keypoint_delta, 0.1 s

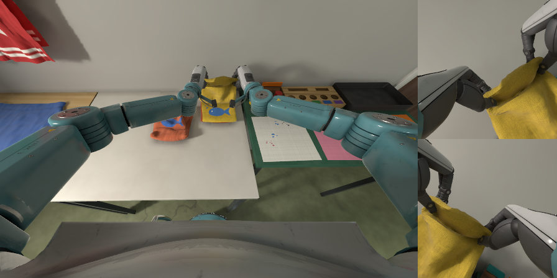R 116 385 565, -22 67 71, -3 -73 68, 2, tips 16 33 126, 21 51 126, 9 51 126. L -15 385 564, 21 67 71, -1 73 -69, 2, tips 14 -33 125, 21 -50 126, 3 -50 127. Base. Head 0 57. Camera 1346, 0 84 54, 100 0 0

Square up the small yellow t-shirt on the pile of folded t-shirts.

R501482517498492508498498501t503538482i497475487m496487493 L499482516500492508500498501t505461482i497525487m502514492 E499500
